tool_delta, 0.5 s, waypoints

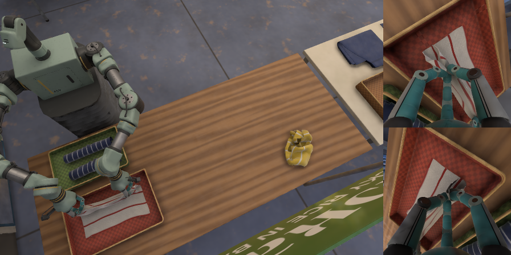R -523 1101 21, 15 92 -35, -38 38 84, 4, tips 0 -4 147, 10 9 147, -10 6 145. L -299 1106 110, 16 92 -36, 38 -39 -84, 1, tips 0 9 146, 0 -7 142, -9 -5 146. Base. Camera 1203, 0 93 37, 100 -1 0

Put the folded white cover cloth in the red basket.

R500464563519500500504t500519488i478484484m517490488 L500536560480500500505t500483490i490511492m521511485 B500500500
